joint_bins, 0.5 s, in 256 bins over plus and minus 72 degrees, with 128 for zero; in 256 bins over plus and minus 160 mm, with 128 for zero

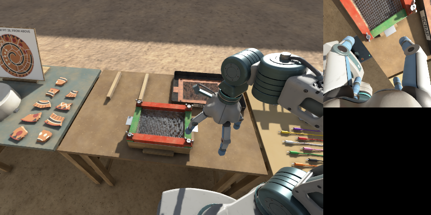R joints 57 -99 -13 115 0 77 117, 348 41 209, 1 1 -100, 27 -96 -1, 159, tips 0 -89 158, 88 0 159, 0 88 158, -88 0 159. Torso joints 521. Base. Head 9 50. Camera 16 175 689, 64 10 -77, 16 -99 0

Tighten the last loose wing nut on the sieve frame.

137 141 120 119 131 145 104 255 128 126 128 128 128 128 128 128 128 128 128 128 128 128 128 128 128 128
